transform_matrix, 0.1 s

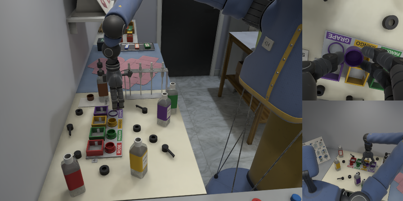R 767 -224 101, 0 3 -100, -3 100 3, 30, tips 0 -27 176, 15 26 178, -15 26 178. Base. Camera 849 683 710, -22 -80 -55, -96 26 0
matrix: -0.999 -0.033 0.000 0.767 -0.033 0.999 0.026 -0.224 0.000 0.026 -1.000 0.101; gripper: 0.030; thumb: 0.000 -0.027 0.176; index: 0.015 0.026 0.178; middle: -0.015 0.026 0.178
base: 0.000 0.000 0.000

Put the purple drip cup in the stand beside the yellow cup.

matrix: -1.000 0.028 0.006 0.779 0.028 0.999 0.017 -0.266 -0.005 0.017 -1.000 0.079; gripper: 0.015; thumb: 0.000 -0.020 0.175; index: 0.015 0.022 0.176; middle: -0.015 0.020 0.177
